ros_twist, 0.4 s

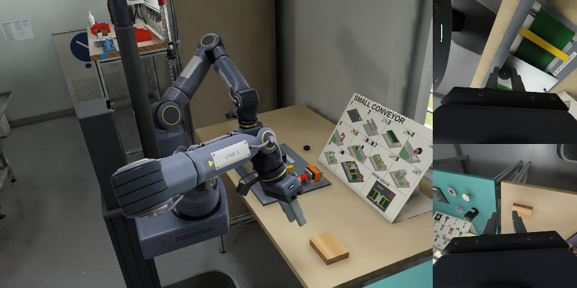R 257 -412 186, 28 -32 -91, -12 93 -36, 32. L 330 55 109, 0 0 -100, 92 39 0, 26. Base. Camera -95 -1020 789, 24 85 -47, 94 -32 -11

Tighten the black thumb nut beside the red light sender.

right_twist: {linear: {x: 0.001, y: 0.000, z: 0.000}, angular: {x: 0.00, y: 0.00, z: 0.00}}
right_gripper: {position: 0.032}
left_twist: {linear: {x: -0.001, y: -0.001, z: 0.001}, angular: {x: 0.00, y: 0.01, z: 0.28}}
left_gripper: {position: 0.041}
cmd_vel: {linear: {x: 0.000, y: 0.000}, angular: {z: 0.000}}
